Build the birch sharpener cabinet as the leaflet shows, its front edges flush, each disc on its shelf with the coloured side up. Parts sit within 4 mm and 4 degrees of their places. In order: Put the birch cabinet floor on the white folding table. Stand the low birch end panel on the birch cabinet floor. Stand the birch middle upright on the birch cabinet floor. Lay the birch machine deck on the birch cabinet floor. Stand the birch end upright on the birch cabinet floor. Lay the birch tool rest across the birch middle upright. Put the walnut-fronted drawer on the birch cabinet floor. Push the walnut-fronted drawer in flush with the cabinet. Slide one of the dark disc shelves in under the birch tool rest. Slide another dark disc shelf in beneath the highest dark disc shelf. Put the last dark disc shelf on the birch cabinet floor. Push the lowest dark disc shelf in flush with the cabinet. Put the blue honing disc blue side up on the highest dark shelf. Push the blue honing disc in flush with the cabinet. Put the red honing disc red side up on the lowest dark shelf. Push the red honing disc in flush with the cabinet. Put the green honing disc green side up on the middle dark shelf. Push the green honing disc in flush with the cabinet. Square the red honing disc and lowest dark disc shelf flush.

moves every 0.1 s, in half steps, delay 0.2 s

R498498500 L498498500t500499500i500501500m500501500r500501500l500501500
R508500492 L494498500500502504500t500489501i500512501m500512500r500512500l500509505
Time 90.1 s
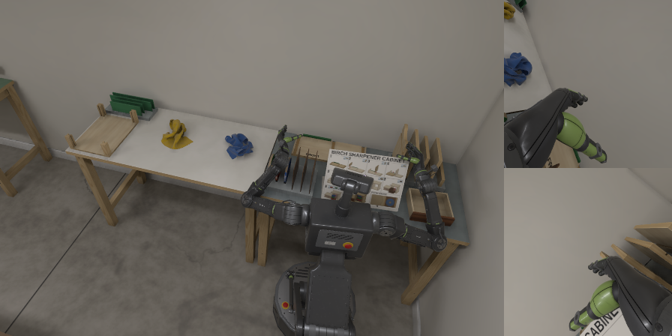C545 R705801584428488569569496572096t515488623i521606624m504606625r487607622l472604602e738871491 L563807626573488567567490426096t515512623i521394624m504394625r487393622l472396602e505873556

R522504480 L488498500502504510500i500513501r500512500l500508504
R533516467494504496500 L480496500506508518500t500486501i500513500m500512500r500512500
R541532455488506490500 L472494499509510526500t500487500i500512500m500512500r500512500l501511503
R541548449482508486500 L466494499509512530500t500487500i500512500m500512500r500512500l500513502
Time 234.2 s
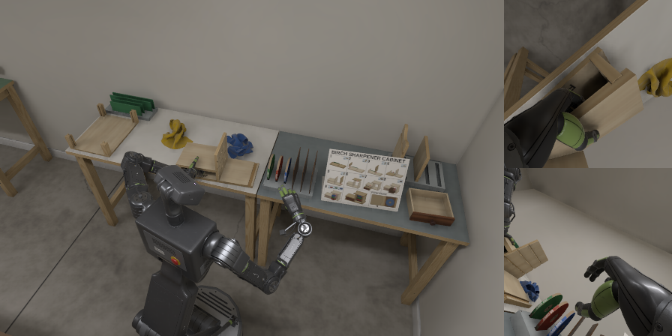C545 R546831534482531593460411522050t515514624i523580625m506579625r490540566l479539560e524860430 L426859617522490597504401489039t516483624i522427625m504431625r488431621l472431610e357800555

hold
hold
hold
hold
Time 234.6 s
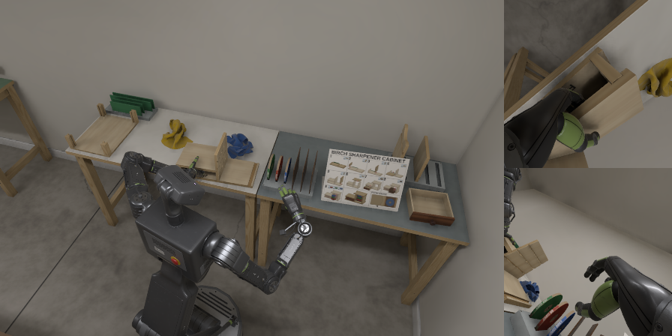C545 R546831534482531593460411522050t515514624i523580625m506579625r490540566l479539560e524860430 L426859617522490597504401489041t515481624i521426625m504426625r488425621l472423610e357800555

L498498498
hold
L498498498
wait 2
L498498494
L496498478
L491500456
L487498434
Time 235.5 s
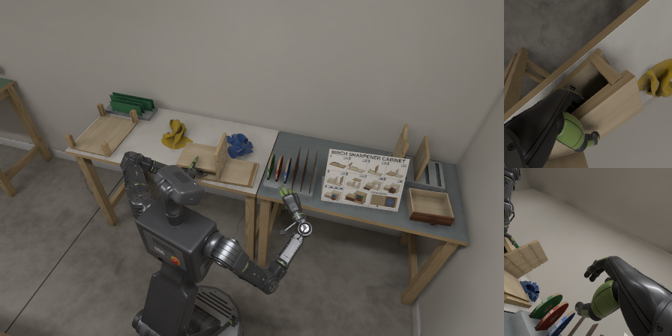C545 R546831534482531593460411522050t515514624i523580625m506579625r490540566l479539560e524860430 L426859616522490597504401489041t515481624i521426625m504426625r488425621l472423610e356800554

L482498422
L480498418
L482496420
L487498434
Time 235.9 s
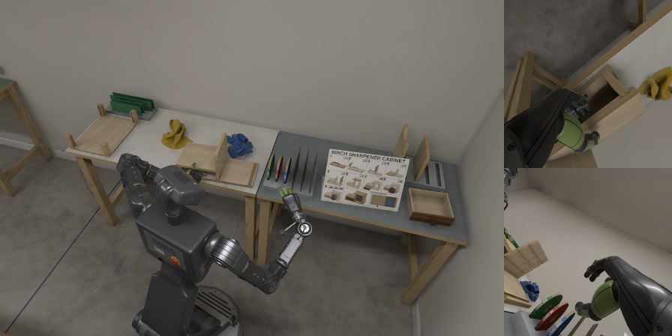C545 R546831534482531593459411522050t515514624i523580625m506579625r490540566l479539560e524860430 L423860602523490597503401489041t515481624i521426625m504426625r488425621l472423610e353801552

L489498452e500504498
L495498474
hold
L500498498
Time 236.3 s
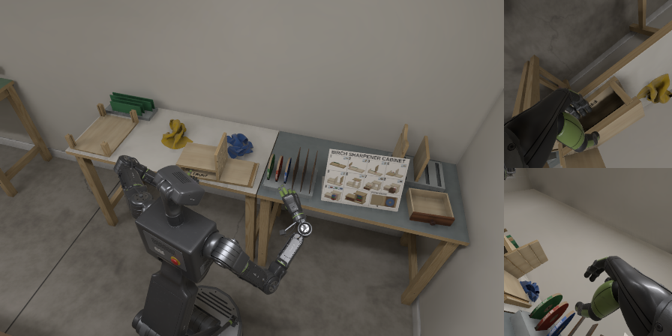C545 R546831534482531593459411522050t515514624i523580625m506579625r490540566l479539560e524860430 L420859589523490597504401489041t515481624i521426625m504426625r488425621l472423610e350803551

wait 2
Lt500503501i500495501m500498501r500501500
Lt500512502i501485502m500490502r500512495l501506499
Lt500523501i502479501m501479502r501530477l504523490
Lt501525499i502475498m502473500r502532457l507537470
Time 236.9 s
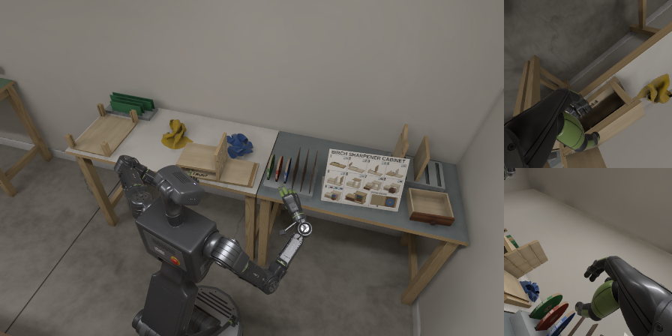C545 R546831534482531593460411522050t515514624i523580625m506579625r490540566l479539560e524860430 L420859589522490597503401489050t515486625i521420627m504423626r488429620l472425609e350803551

Lt501519497m502478498r501519454l505529455
Li501491498r500505470
Lt500504499r500500487
Lr500500496
